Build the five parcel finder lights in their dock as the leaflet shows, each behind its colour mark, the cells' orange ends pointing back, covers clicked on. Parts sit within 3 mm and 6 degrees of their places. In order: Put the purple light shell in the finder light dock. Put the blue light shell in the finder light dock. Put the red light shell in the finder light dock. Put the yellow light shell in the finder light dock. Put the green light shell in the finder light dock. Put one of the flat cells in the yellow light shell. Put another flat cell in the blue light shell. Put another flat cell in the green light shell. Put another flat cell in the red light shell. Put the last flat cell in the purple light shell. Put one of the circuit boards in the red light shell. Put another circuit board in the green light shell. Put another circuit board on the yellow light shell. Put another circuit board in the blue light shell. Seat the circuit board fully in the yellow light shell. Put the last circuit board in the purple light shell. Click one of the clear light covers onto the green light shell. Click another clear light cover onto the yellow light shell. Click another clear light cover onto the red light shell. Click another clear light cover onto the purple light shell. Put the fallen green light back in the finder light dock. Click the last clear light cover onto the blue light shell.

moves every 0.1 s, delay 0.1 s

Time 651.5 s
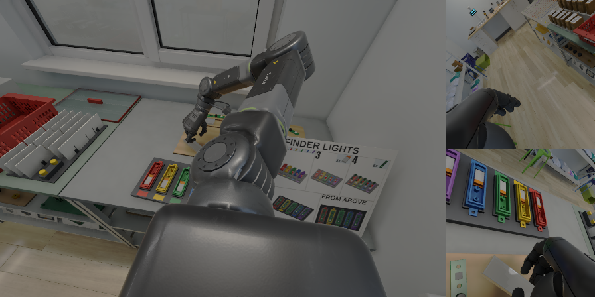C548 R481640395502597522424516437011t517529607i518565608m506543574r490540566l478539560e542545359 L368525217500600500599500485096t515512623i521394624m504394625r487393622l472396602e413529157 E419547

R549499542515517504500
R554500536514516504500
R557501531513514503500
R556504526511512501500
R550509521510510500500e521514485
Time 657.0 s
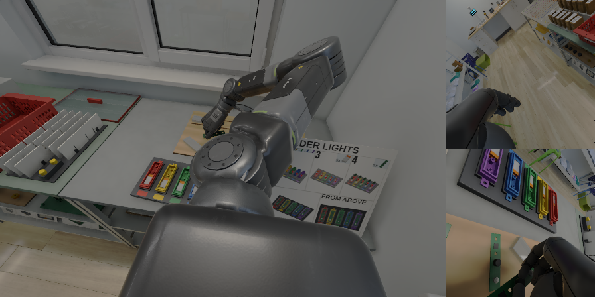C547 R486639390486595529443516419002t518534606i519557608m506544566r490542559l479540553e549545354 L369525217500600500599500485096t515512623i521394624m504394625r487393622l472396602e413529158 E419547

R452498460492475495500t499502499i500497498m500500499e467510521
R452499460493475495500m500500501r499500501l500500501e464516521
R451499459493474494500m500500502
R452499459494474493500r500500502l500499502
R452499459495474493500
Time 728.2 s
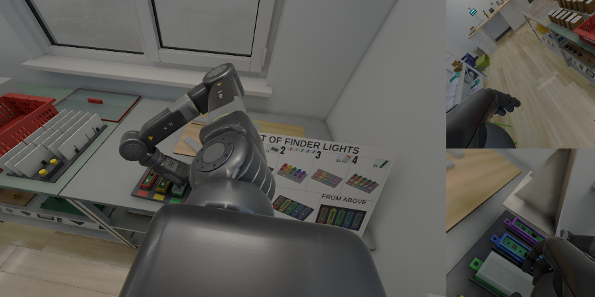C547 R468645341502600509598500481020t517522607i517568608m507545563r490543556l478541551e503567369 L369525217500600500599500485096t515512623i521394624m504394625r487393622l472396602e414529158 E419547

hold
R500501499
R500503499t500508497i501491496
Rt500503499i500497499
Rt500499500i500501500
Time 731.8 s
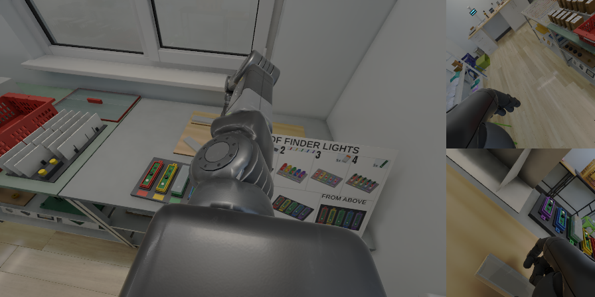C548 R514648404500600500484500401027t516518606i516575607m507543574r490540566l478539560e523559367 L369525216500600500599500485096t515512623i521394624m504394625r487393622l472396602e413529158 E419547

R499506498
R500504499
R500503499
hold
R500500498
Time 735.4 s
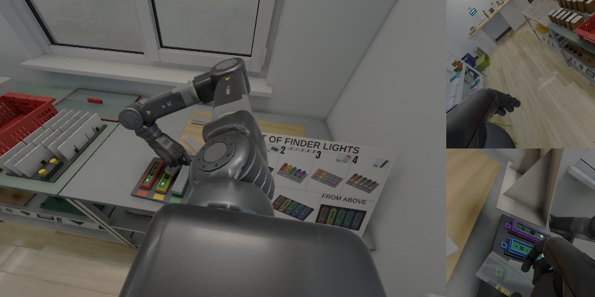C547 R459638351503600508593500463020t518523607i517569608m507545563r490543556l478542551e502566369 L369525217500600500599500485096t515512623i521394624m504394625r487393622l472396602e414529158 E419547

R479507477501484500500
R491513488501492500500
R498510495
Rt499508496
hold
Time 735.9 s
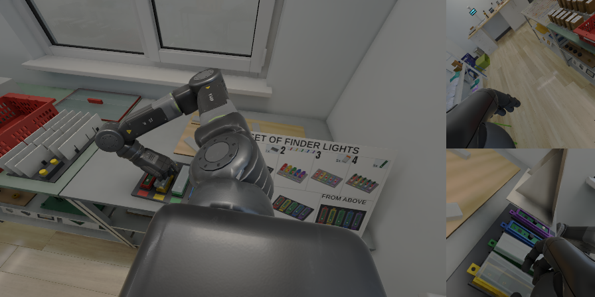C547 R453642344502599510597500477020t518523607i517569608m507545563r490543556l478542551e493570367 L369525217500600500599500485096t515512623i521394624m504394625r487393622l472396602e414529158 E419547

hold
hold
hold
R500500499499498500500
R500502499
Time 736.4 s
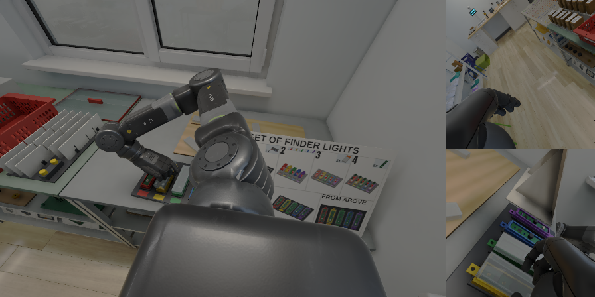C547 R453642344502600509598500478020t517523607i517569608m507545563r490543556l478542551e493570367 L369525217500600500599500485096t515512623i521394624m504394625r487393622l472396602e414529158 E419547

R501504499
R501505499500499500500
R501505499
R500505499
R500503499
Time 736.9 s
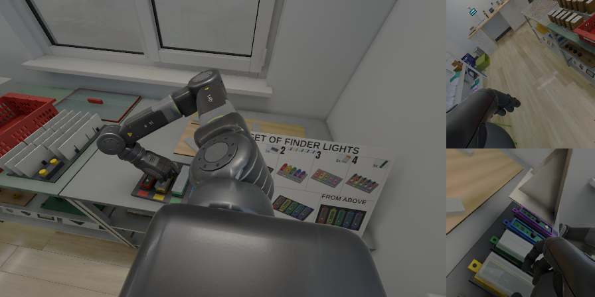C547 R453645344502600509598500480020t517523607i517569608m507545563r490543556l478542551e492571367 L369525217500600500599500485096t515512623i521394624m504394625r487393622l472396602e414529158 E419547

R501501499
R501500499
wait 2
R501501500t499509496i501489496
R501503500
R501505499
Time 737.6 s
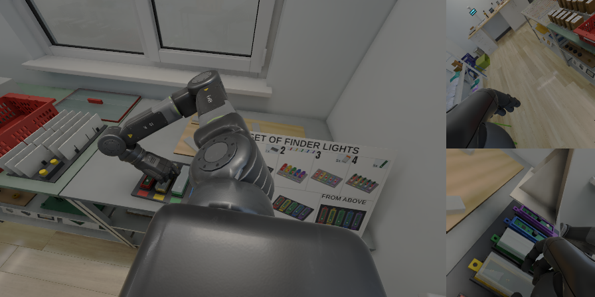C547 R453646345502600509598500480020t517523607i517569608m507545563r490543556l478542551e492572367 L369525217500600500599500485096t515512623i521394624m504394625r487393622l472396602e414529158 E419547

R501508499
R501509499
R501511499t501509498i502488496
R501510499
hold
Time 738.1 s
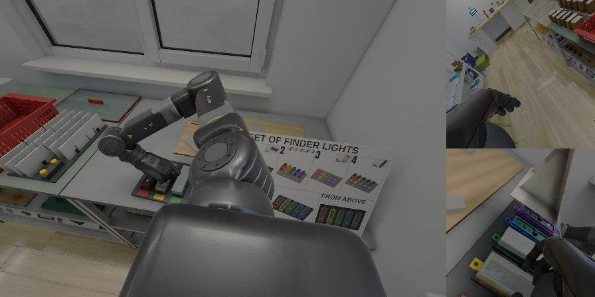C547 R452647345503600509598499480020t517523606i517569607m507545563r490543556l478542551e491572367 L368525217500600500599500485096t515512623i521394624m504394625r487393622l472396602e413529159 E419547

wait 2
R501506499
R501503499
R501500499
R501497499
R501495499
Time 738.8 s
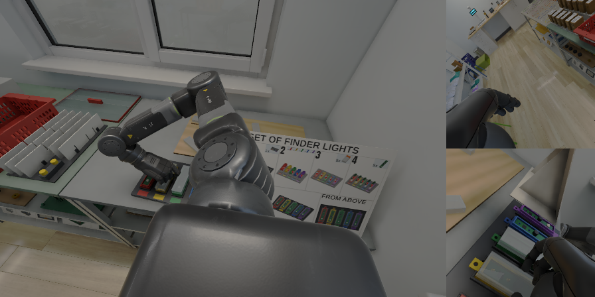C547 R453646344502600509598499480020t517523607i517569608m507545563r490543556l478542551e492572367 L369525217500600500599500485096t515512623i521394624m504394625r487393622l472396602e414529158 E419547

R501494499
hold
hold
hold
hold
R500500499
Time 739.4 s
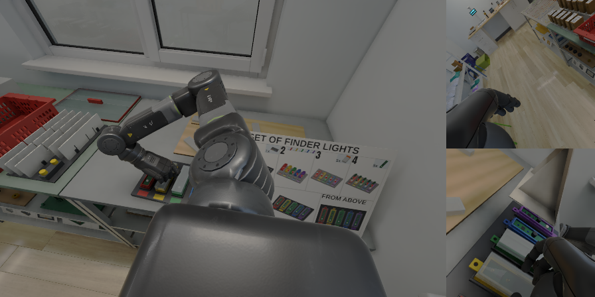C547 R453645344502600509598500480020t517522608i517568608m507545563r490543556l478542551e492571367 L369525217500600500599500485096t515512623i521394624m504394625r487393622l472396602e414529158 E419547

R500502499t500508497i501492496
Rt500503499i500497499
R501500499t500499500i500501500
Rt500498500
Rt500497500i500502500
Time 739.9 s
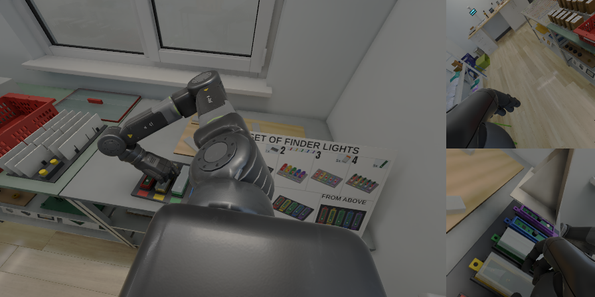C547 R453646344502600509598500480021t517521607i517569608m507545563r490543556l478542551e492572367 L369525217500600500599500485096t515512623i521394624m504394625r487393622l472396602e414529158 E419547

Rt500497500i500504500m500500501r500500501
Rt499497500i499506500m500499505r500498503l500500503
Rt499498499m500498507r500498506l501498505
Ri499505499m500499508r500499504l501497504
Rr500500503l500498504
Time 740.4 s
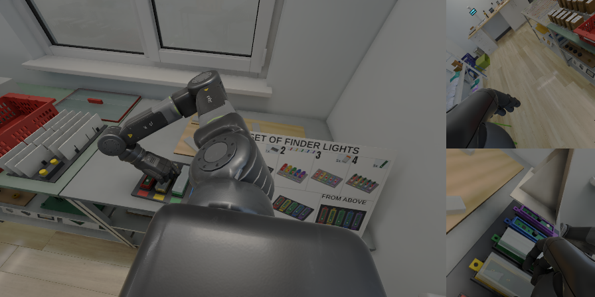C547 R453646344502600509598499480026t516518607i517574607m507543570r490541561l479540556e492572367 L369525217500600500599500485096t515512623i521394624m504394625r487393622l472396602e414529158 E419547

R501498499i499504500m500500504r500500502l500499503
R501487499i499504501
R502477502500499501500r500500502l501500502
R506477518500491501500i500500501r500500502
R512485536499482500500i500498500
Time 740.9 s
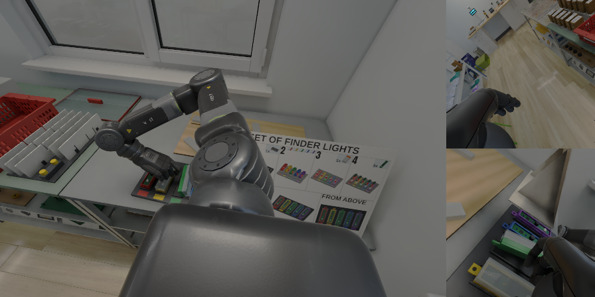C547 R453639347501600509599500485028t516518606i516578608m507543574r490541564l479539559e495569368 L369525217500600500599500485096t515512623i521394624m504394625r487393622l472396602e414529158 E419547

R517493550499476500500r500500502
R519497557499473500500r500499501
R519499559499471500500
R519499559499471500500
R519499559499470499500
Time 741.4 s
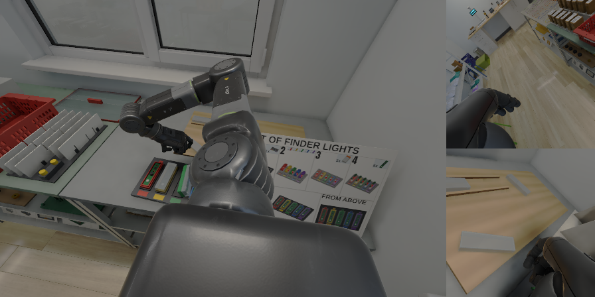C547 R462638376498600505595501531027t516518606i516576608m507543574r490540566l479539559e510562369 L369525217500600500599500485096t515512623i521394624m504394625r487393622l472396602e414529158 E419547

R519499559499470499500
R519499560499470499500
R519499560500471500500e527489496
R519499560500471500500
R518499559500471499500
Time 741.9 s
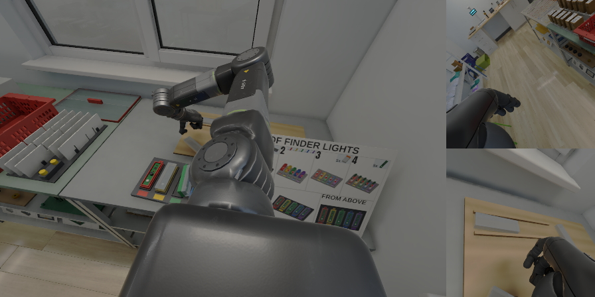C547 R471638406498600501567501574027t516518606i516576608m507543574r490540566l479539559e524555367 L368525217500600500599500485096t515512623i521394624m504394625r487393622l472396602e413529158 E419547

R518500559500471499500
R518503557500471499500
R515510549500475500500
R512517540501481500500
R506521524501488500500
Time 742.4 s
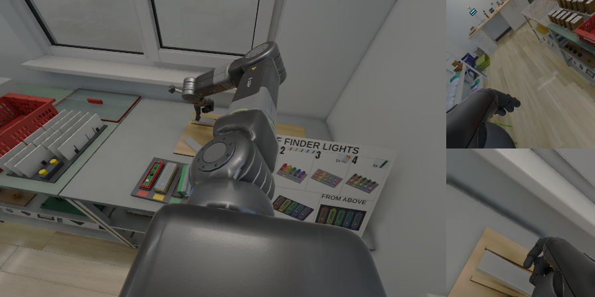C548 R480642433500600499528501596027t516518606i516576608m507543574r490540566l479539559e526553366 L368525216500600500599500485096t515512623i521394624m504394625r487393622l472396602e413529157 E419547

R502520510
R500512502
R500504499
hold
hold
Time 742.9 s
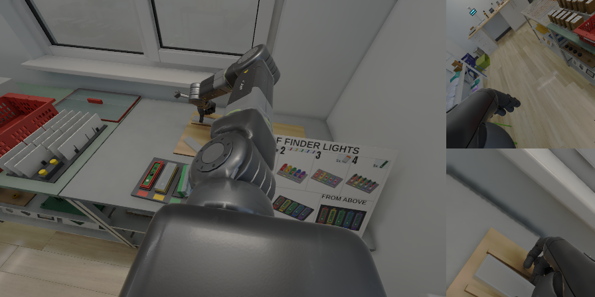C548 R481648436500600499524501597027t516518606i516576608m507543574r490540566l479539559e523555367 L368525216500600500599500485096t515512623i521394624m504394625r487393622l472396602e413529157 E419547

hold
R499503499501500500500
R499506499
R499507499
R500505499
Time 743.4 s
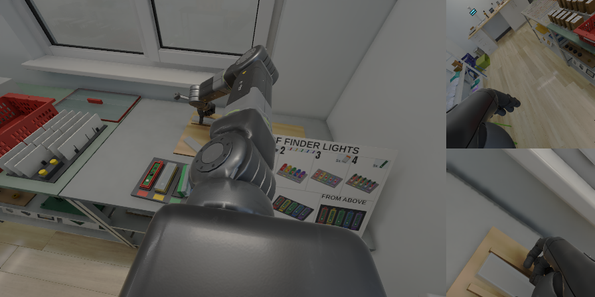C548 R481650436500600500524500597027t516518606i516576608m507543574r490540566l479539559e522556367 L368525216500600500599500485096t515512623i521394624m504394625r487393622l472396602e413529157 E419547

R500504499
R500502499
hold
hold
Rt500503500i500497500
Rt501505500i501495500
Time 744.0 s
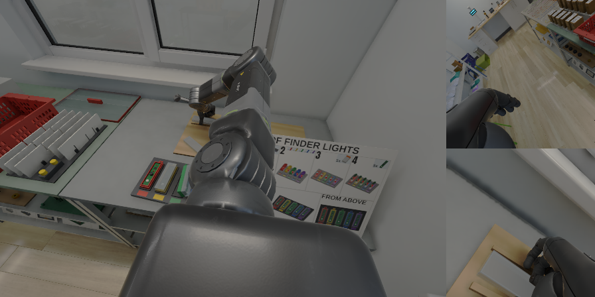C548 R480652436500600500524500597027t516518606i516575608m507543574r490540566l479539559e521556367 L368525216500600500599500485096t515512623i521394624m504394625r487393622l472396602e413529157 E419547

Ri501495500
Ri501495500
Ri500495500
Rt500497500i500499500
Rt499500499i500497498m500500499
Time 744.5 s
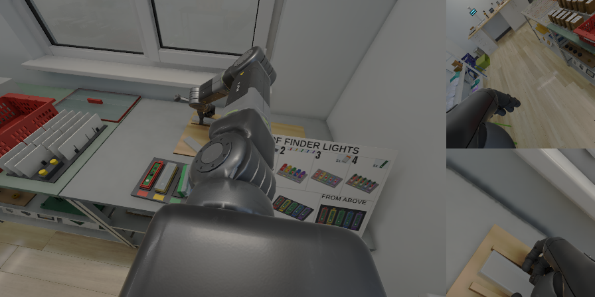C548 R480652436500600500524500597020t517521607i517569608m507543574r490540566l479539559e521556367 L368525216500600500599500485096t515512623i521394624m504394625r487393622l472396602e413529157 E419547

Rt500502499m500500497r500501498l500500498
Rt500504499i501496499r500500497
Rm500500497l500500497
Rt500503499i501495499m500500497r499500497
Rt500504499m500500497l500501498
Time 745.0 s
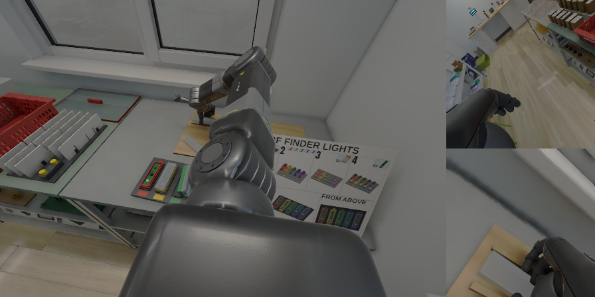C547 R480652436500600500524500597019t517522607i517569607m507544569r490540562l479539556e521556367 L368525216500600500599500485096t515512623i521394624m504394625r487393622l472396602e413529158 E419547

Ri501493498m500500497r500501498l500501498
Rt500505498r500501498l500501498
R500493499t500506498i501492497m500501498r500501498l500501498
R500481499
R496470491500504500500t500507497i501491496m500501498r500501498l500501498
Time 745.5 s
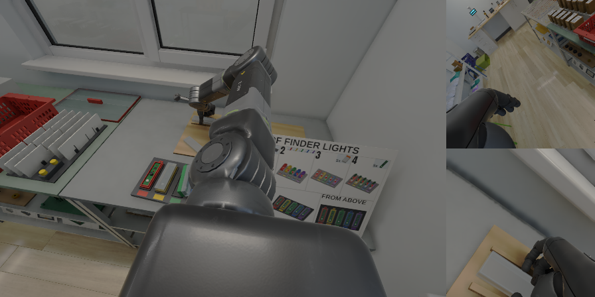C548 R481649436500600500524500597019t517523607i517569608m507544566r490541559l478541554e523555367 L369525216500600500599500485096t515512623i521394624m504394625r487393622l472396602e413529157 E419547

R490466477500511501500t501509497i502489496m500500497r500501498
R482472461501518501500
R476483450501524501500t500509497m500500498r500501498l500500499
R472493444500528501500
R471498442500529502500
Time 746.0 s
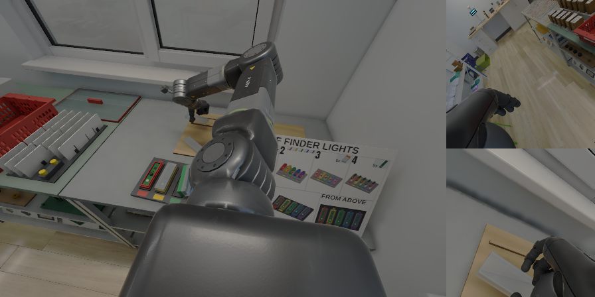C547 R470638414498600502559500581019t517522607i518568608m507545563r490543556l478542552e524554367 L368525216500600500599500485096t515512623i521394624m504394625r487393622l472396602e413529158 E419547

R471500441501530501500
R472500441501530501500
R471499441501529501500
R472499441501529501500
R472500440501529500500e459517500
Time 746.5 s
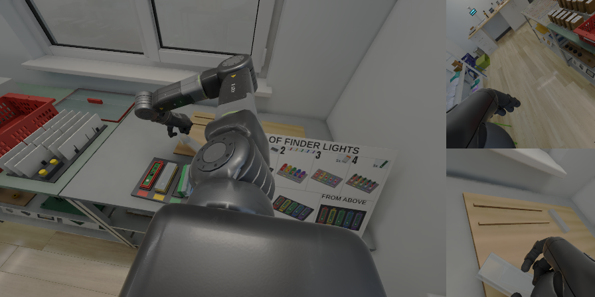C547 R457638387497600506589500546019t517522607i518568608m507545563r490543556l478542551e508563369 L369525217500600500599500485096t515512623i521394624m504394625r487393622l472396602e414529158 E419547

R472500440501530500500e459514498
R471499441501530500500
R471499441501530500500
R473499444501528500500
R476500449501525500500
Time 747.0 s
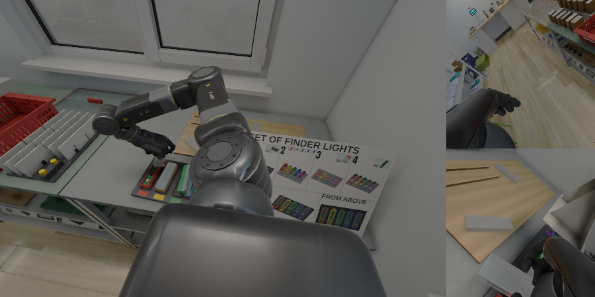C547 R442637356501600510600500492019t517522607i518568608m507545563r490543556l478542551e488570367 L369525217500600500599500485096t515512623i521394624m504394625r487393622l472396602e414529158 E419547

R483505462501519500500
R490512477500511500500
R497513490500505500500
R500507496
hold
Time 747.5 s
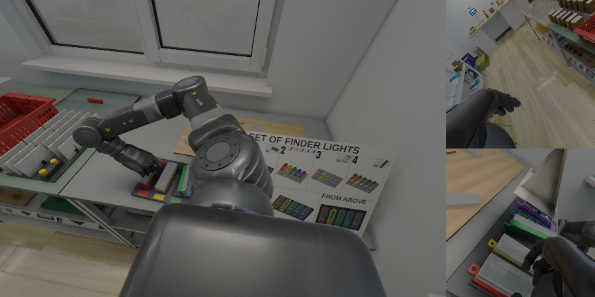C547 R438642348503599510598500478019t517522607i518568608m507545563r490543556l478542551e481574364 L369525217500600500599500485096t515512623i521394624m504394625r487393622l472396602e414529158 E419547

hold
hold
R500503498
R501506498501501500500
R501507499
R501505499
